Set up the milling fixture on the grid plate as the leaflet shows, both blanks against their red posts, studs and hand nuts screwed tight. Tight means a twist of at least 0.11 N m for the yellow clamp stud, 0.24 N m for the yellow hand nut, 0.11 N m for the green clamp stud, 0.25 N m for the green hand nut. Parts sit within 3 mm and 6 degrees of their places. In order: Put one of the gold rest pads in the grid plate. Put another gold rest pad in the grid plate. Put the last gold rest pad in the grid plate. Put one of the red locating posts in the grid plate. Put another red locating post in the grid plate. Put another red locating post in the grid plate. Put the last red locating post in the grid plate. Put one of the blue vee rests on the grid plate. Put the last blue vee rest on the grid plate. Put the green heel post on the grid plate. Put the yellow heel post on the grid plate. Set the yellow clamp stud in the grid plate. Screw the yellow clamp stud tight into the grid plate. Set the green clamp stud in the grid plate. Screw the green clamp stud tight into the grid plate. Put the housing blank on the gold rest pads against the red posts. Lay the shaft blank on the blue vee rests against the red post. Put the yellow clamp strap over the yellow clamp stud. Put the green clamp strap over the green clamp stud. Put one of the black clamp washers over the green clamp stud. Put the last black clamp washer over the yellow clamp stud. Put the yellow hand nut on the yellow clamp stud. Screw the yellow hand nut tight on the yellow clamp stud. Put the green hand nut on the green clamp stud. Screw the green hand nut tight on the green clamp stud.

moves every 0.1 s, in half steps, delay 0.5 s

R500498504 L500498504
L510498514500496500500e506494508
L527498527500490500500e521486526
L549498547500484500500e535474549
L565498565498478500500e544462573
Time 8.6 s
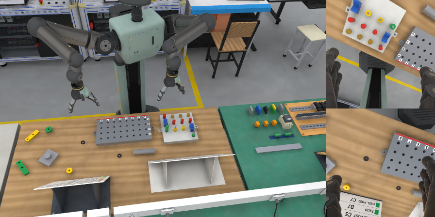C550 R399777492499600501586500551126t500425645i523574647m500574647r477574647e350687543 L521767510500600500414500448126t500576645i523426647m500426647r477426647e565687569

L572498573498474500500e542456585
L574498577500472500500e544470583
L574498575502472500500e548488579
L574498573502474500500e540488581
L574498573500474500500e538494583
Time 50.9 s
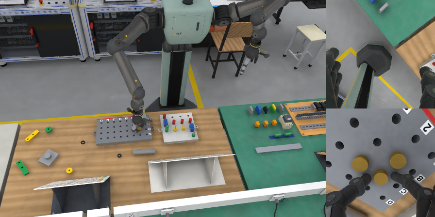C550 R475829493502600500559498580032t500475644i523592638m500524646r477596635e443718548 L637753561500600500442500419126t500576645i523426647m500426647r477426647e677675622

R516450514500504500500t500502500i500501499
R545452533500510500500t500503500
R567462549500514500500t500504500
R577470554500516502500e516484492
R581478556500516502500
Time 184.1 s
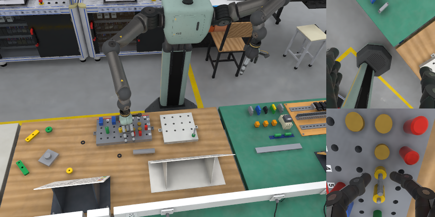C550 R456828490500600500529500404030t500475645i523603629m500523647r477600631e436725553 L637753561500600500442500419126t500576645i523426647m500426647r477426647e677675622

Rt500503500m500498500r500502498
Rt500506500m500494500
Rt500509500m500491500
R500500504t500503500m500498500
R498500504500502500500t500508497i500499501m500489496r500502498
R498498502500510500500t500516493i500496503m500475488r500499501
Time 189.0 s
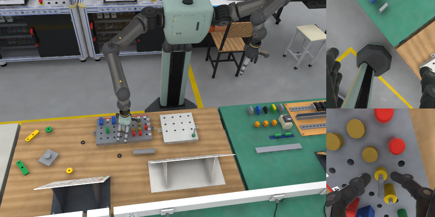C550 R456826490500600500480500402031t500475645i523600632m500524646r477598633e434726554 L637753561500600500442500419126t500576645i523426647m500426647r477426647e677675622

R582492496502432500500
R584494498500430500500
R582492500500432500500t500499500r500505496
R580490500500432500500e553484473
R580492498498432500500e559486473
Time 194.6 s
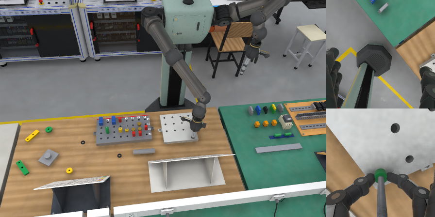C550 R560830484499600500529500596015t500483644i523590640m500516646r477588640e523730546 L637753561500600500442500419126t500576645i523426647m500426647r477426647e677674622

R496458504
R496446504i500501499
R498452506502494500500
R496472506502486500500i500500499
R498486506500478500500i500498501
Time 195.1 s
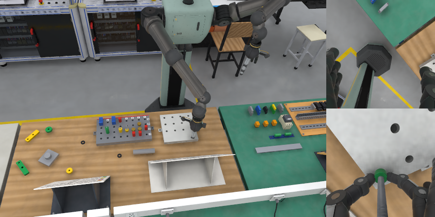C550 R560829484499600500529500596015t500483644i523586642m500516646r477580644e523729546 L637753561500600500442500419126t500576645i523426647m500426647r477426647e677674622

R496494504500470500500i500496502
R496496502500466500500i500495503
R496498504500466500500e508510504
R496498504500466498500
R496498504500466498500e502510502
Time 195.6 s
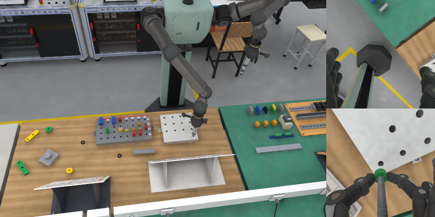C550 R560819484499600501524500597015t500483644i523586641m500516646r477578645e519721544 L637753561500600500442500419126t500576645i523426647m500426647r477426647e677675622

R496496504500466500500
R498498506500466500500
R498498504498474500500e506508502
R496498502500488500500
R494498504500496500500
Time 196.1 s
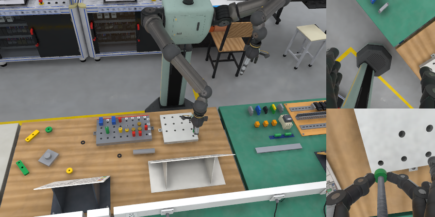C550 R560818484500600501494499600015t500483644i523581644m500516646r477578645e519719543 L637754561500600500442500419126t500576645i523426647m500426647r477426647e677675622

hold
hold
hold
hold
R498498502
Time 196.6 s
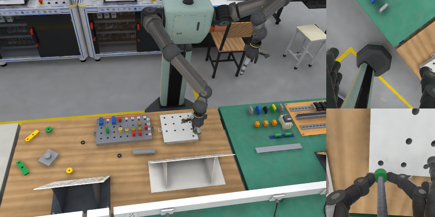C550 R560818484499600501469499595015t500483644i523581644m500516646r477578645e519720543 L637753561500600500442500419126t500576645i523426647m500426647r477426647e677675622

hold
hold
R498498504
hold
hold
R496498504
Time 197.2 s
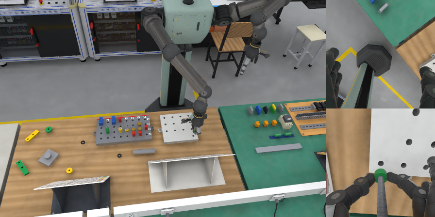C550 R560818484499600500468500595015t500483644i523581644m500516646r477578645e519720543 L637753561500600500442500419126t500576645i523426647m500426647r477426647e677674622

B501495500
B503487500
B505477500
B507468500
B509460500
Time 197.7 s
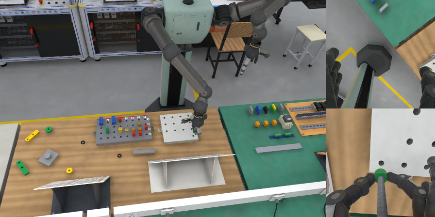C550 R560818484499600500468500595015t500483644i523581644m500516646r477578645e519720543 L637753561500600500442500419126t500576645i523426647m500426647r477426647e677674622

B511453501
B513446501
B514441501
B514437500
B515435500
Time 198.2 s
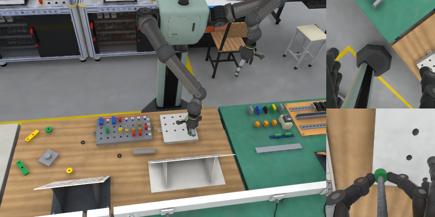C550 R549818480499600500468500595015t500483644i523581644m500516646r477578645e510720540 L627753557500600500442500419126t500576645i523426647m500426647r477426647e668674619

B515435501
B515434501
B515435501
B514439500
B513442500
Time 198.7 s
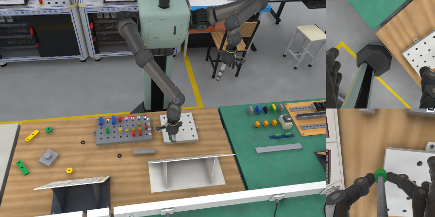C550 R519819469499600500468499595015t500483644i523581644m500516646r477578645e482720529 L597754545500600500442500418126t500576645i523426647m500426647r477426647e639674608

B512446501
B511454501
B509462500
B507469500
B505479500
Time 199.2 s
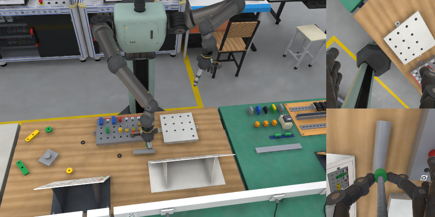C550 R486818456499600500468500595015t500483644i523581644m500516646r477578645e449720516 L563753533500600500442500418126t500576645i523426647m500426647r477426647e605675596

B503488500
hold
hold
hold
hold
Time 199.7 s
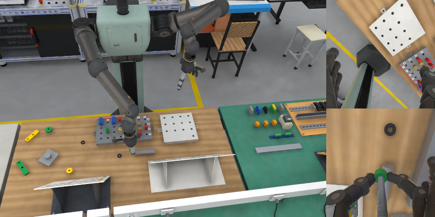C550 R465819447500600500468500595015t500483644i523581644m500516646r477578645e426720507 L542753525500600500442500418126t500576645i523426647m500426647r477426647e583675587

hold
hold
hold
hold
hold
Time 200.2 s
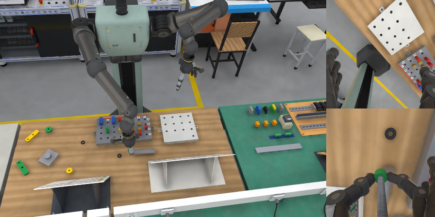C550 R464818447499600500468500595015t500483644i523581644m500516646r477578645e423720506 L541754524499600500442500418126t500576645i523426647m500426647r477426647e580675586

R496466506
R490440508500498500500
R474444525500482500500
R459462547500462500500
R449474559500452500500
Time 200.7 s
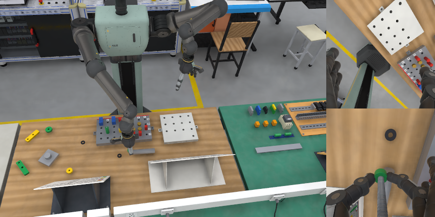C550 R464818447499600500468500595015t500483644i523581644m500516646r477578645e423720506 L541753524500600500442500418126t500576645i523426647m500426647r477426647e580674586

R445484567500448500500
R445490569502446500500
R445490569502444500500
R443494567500446500500
R443498567500446500500
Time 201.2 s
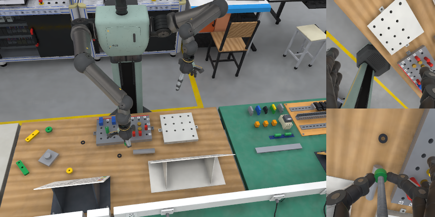C550 R458807454499600499450500587015t500483644i523581644m500516646r477578645e410708502 L541753524500600500442500418126t500576645i523426647m500426647r477426647e580674586

R441502569502446500500
R441504567502446500500e440494507
R445506565500446500500e442500507
R445508567500446500500e448498509
R449514561500450500500e450512507
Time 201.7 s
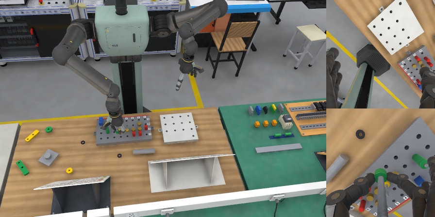C550 R443806472499600499414500551015t500483644i523581644m500516646r477578645e389696501 L541753524500600500442500418126t500576645i523426647m500426647r477426647e580675586

R455526553502456500500e458528503
R471546535502474502500e478544494
R486562514e494564488
R496562504500500500500e498562490
R500552500e500554492
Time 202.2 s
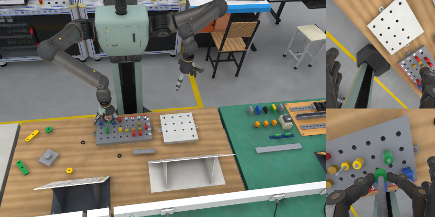C550 R428808490500600499400500502015t500483644i523581644m500516646r477578645e372693504 L541753524500600500442500418126t500576645i523426647m500426647r477426647e580675586

R498528502e502532496
Re498512500
hold
R500496502
hold
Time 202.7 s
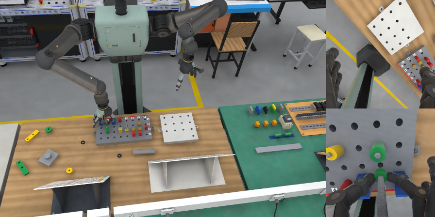C550 R424822496499600500401499485015t500483644i523581644m500516646r477578645e366705503 L541754524500600500442500418126t500576645i523426647m500426647r477426647e580675586

hold
R500500500
R502500500
hold
hold
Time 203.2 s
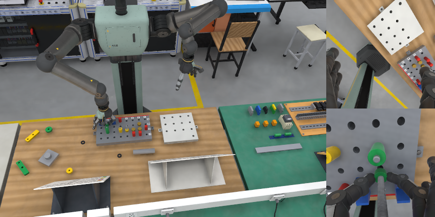C550 R423825496499600500401499485015t500483644i523581644m500516646r477578645e365710502 L541753524500600500442500418126t500576645i523426647m500426647r477426647e580675586

hold
R498500500500500502500
R498504500502500506500
R498508500
R498510502
R498510502
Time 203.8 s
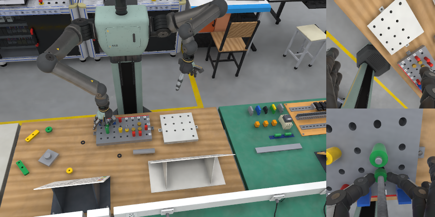C550 R424825496499600500401499485015t500483644i523581644m500516646r477578645e366710502 L541753524500600500442500418126t500576645i523426647m500426647r477426647e580675586

R498510502
R498498502
hold
R498500500
hold
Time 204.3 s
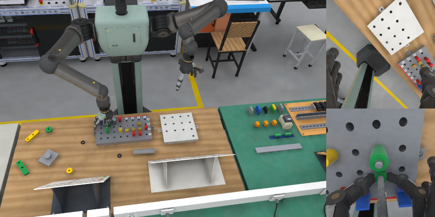C550 R424827495496600501401497485015t500483644i523581644m500516646r477578645e368711502 L541753524500600500442500418126t500576645i523426647m500426647r477426647e580675586

hold
hold
R498490502
R498484500
R498486500
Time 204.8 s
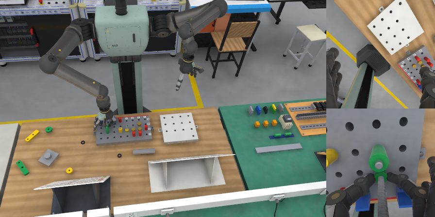C550 R424827495496600501401497485015t500483644i523581644m500516646r477578645e368711501 L541754524500600500442500418126t500576645i523426647m500426647r477426647e579675586

R498494502
hold
hold
R500500502
R500504504
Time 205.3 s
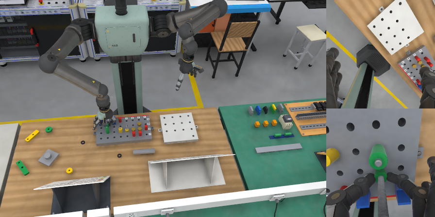C550 R424825495496600501401497485015t500483644i523581644m500516646r477578645e368710502 L541753524500600500442500418126t500576645i523426647m500426647r477426647e580675586

R498508504
R498510502
R498510502
R498510502
R498510502
R498510502
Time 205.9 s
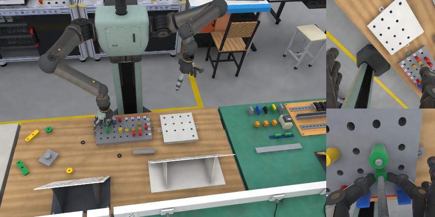C550 R424826496497600501401497485015t500483644i523581644m500516646r477578645e368710502 L541753524500600500442500418126t500576645i523426647m500426647r477426647e580675586

R498510502
R498498502
hold
hold
hold
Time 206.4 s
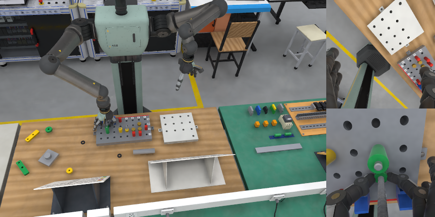C550 R424828496496600501401497485015t500483643i523581644m500516646r477578645e368712501 L541753524500600500442500418126t500576645i523426647m500426647r477426647e580675586

hold
hold
Rt500512495m500479491
Rt500502499m500496499
Rt500499500m500501500
